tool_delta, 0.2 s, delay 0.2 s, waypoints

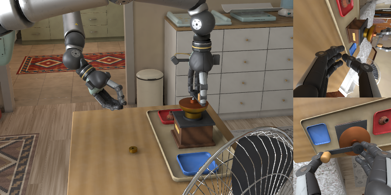R 169 474 1189, 1 100 -2, -4 2 100, 92, tips 0 -57 145, 23 55 146, 0 53 146, -23 44 147. L -99 545 1290, 72 61 -32, 56 -79 -25, 0, tips 0 9 143, 23 -3 146, 0 -9 149, -23 -3 146. Base. Camera 663, 0 38 93, 100 1 0

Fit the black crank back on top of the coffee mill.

R500501514500500500486t500504500i500496500m500497500r500500500 L501500500500500500500t500472482i500515492m500520490r500515492 B500500500
